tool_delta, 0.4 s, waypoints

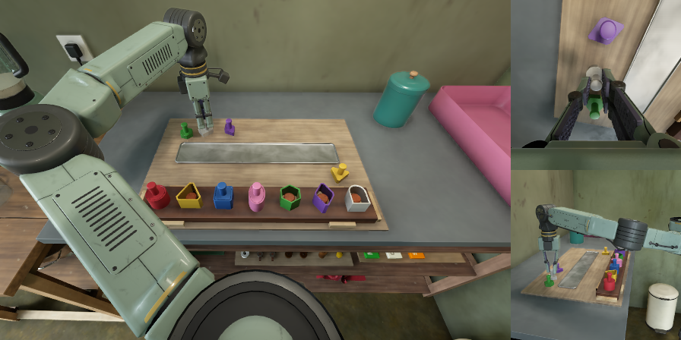R -153 418 553, 0 100 0, 25 0 -97, 18. Base. Head 0 50. Camera 1297, 0 76 65, 100 0 0

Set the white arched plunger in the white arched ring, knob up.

R502503488500500499497 B500500500
